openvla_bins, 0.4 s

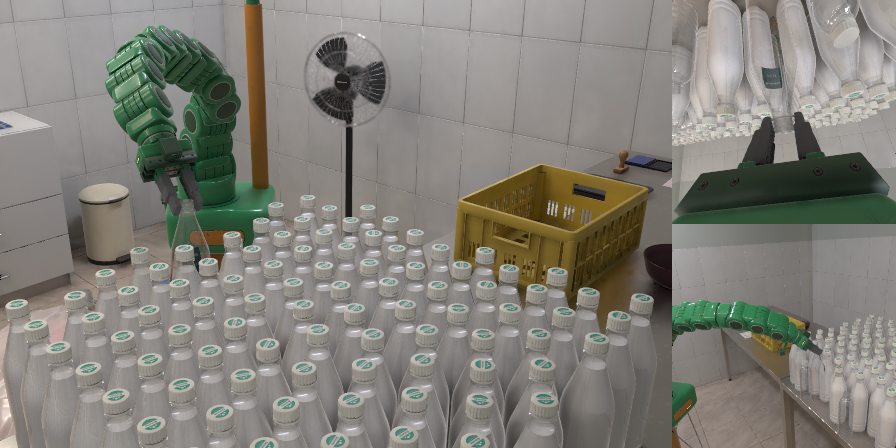R -262 -35 1260, 44 82 -35, 82 -21 53, 30. Camera 1606, 0 -93 -38

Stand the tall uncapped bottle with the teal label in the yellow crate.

105 96 159 128 128 128 77
